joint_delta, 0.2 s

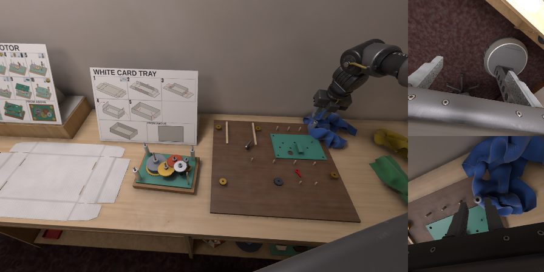R joints 96 59 -120 59 -60 9 -56, 562 -652 109, 18 -10 -98, -50 -87 0, 29. L joints 3 123 4 139 -68 26 145, 295 458 312, 0 0 -100, 0 -100 0, 110. Torso joints 760. Base. Head -17 48. Camera 126 -23 654, 64 -19 -75, -29 -96 0

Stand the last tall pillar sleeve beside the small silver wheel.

R484498503493515500503500 L501500500500500500500500 B500500500 E500500
